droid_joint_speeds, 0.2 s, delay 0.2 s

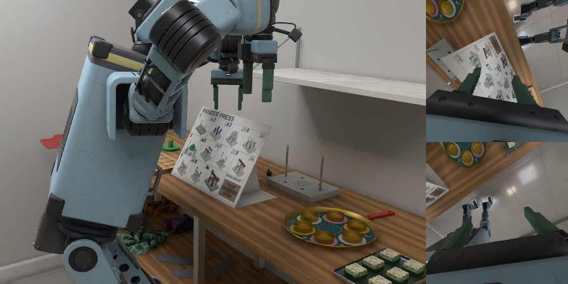R joints 16 121 40 121 -44 100 -133, 290 -321 441, 0 0 -100, 0 -100 0, 110. L joints 125 33 -79 118 111 -101 -25, 363 111 330, 1 1 -100, -92 39 0, 66. Torso joints 466. Base. Camera -110 -1321 603, 27 93 -25, 96 -28 2

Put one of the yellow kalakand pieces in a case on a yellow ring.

[0.00, 0.01, 0.00, 0.00, 0.00, 0.00, 0.00, 0.00, 0.00, 0.01, 0.00, 0.00, 0.00, 0.00, 0.00, 0.40, 0.000, 0.014, 0.151, 0.04]
